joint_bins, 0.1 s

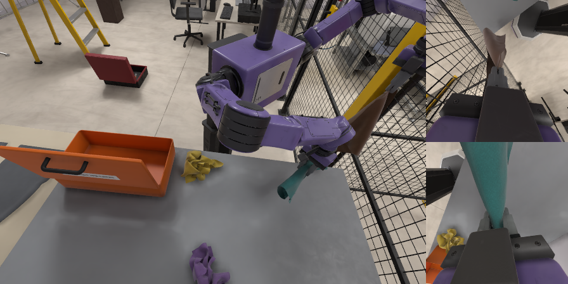R joints 119 30 60 114 -49 -81 8, 420 -76 1042, 0 0 -100, 100 -1 0, 27. L joints 154 46 50 101 -9 -117 -10, 443 233 1282, 0 0 -100, -100 1 0, 2. Torso joints 837. Base. Camera 471 -602 1657, -46 42 -78, 64 77 4

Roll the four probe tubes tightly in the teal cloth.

128 128 128 128 128 128 128 57 128 128 128 128 128 128 128 0 128 128 128 126
